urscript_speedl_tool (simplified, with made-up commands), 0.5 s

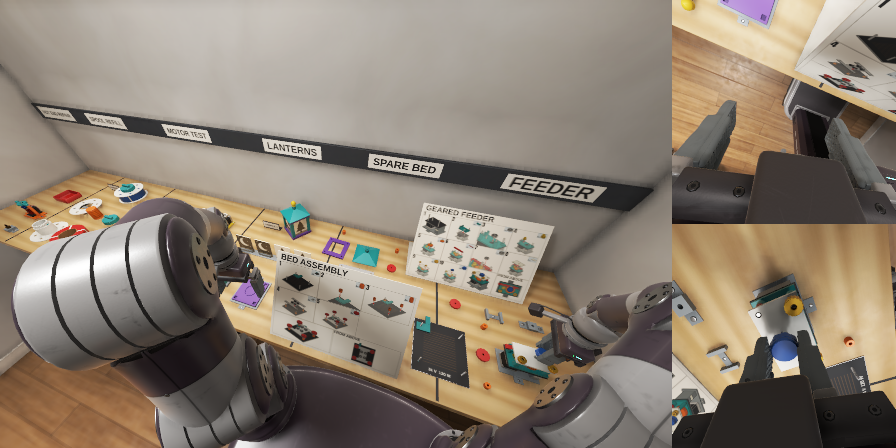R 558 662 198, 0 100 -1, -50 0 -87, 28. L -245 515 302, -1 100 1, 100 1 -9, 94. Base. Camera 1586, 0 69 73, 100 0 0

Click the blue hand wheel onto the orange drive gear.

right: speedl(in_tool([-0.001, -0.001, 0.009, 0.00, 0.00, 0.00]), a=5)
right: rq_move(205)
left: speedl(in_tool([0.000, 0.000, 0.000, 0.00, 0.00, 0.00]), a=5)
left: rq_move(0)
set_base([0.000, 0.000, 0.000])
